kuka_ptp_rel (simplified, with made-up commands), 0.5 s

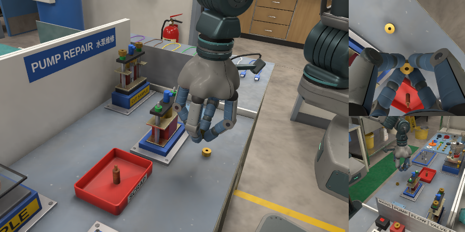R joints 4 -68 14 110 0 56 -35, 382 309 105, 0 0 -100, -16 99 0, 14, tips 0 -17 157, 16 0 157, 0 17 157, -17 0 157. Torso joints 538. Camera 186 699 408, 47 -70 -54, -80 -60 7

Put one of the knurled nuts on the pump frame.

PTP_REL {A1 1.05, A2 7.10, A3 4.88, A4 -18.23, A5 0.45, A6 13.27, A7 -69.98}
GRIP(0.0)
SET_thumb({thumb_x 0.0, thumb_y 1.0, thumb_z -1.0})
SET_index({index_x -2.0, index_y 0.0, index_z -2.0})
SET_middle({middle_x 0.0, middle_y -2.1, middle_z -2.0})
SET_ring({ring_x 2.0, ring_y 0.0, ring_z -1.9})
